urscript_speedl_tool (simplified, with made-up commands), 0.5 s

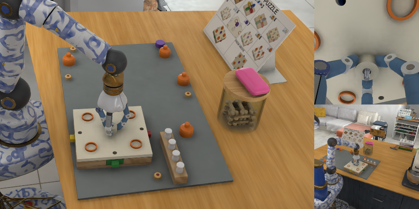R -50 1080 1165, 0 100 -1, 78 -1 -63, 29, tips 0 -22 146, 19 12 146, -19 13 146. Base. Camera 1152, 6 64 77, 100 -9 0

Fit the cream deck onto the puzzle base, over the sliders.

speedl(in_tool([0.000, 0.000, 0.005, 0.01, -0.01, 0.02]), a=5)
rq_move(192)
set_thumb([0.002, -0.023, 0.009])
set_index([0.031, 0.016, 0.013])
set_middle([-0.034, 0.017, 0.015])
set_base([0.000, 0.000, 0.000])
